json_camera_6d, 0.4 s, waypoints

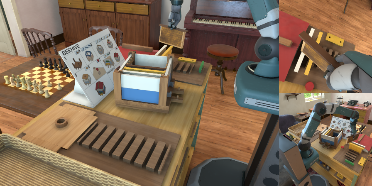R 165 -356 1212, -44 89 7, 58 22 78, 0, tips 25 77 97, 22 119 118, 5 40 64. Base. Camera 611, 0 -85 -53
{"arm": {"position": [0.165, -0.356, 1.212], "rotation": [-0.681, -0.389, 0.620, 0.583, 0.224, 0.781], "gripper": 0.000, "thumb": [0.025, 0.077, 0.097], "index": [0.022, 0.119, 0.118], "middle": [0.005, 0.040, 0.064]}, "base": [0.000, 0.000, 0.000]}

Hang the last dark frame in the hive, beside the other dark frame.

{"arm": {"position": [0.172, -0.351, 1.196], "rotation": [-0.871, -0.262, 0.415, 0.390, 0.143, 0.910], "gripper": 0.000, "thumb": [0.025, 0.081, 0.091], "index": [0.022, 0.116, 0.120], "middle": [0.005, 0.040, 0.063]}, "base": [0.000, 0.000, 0.000]}
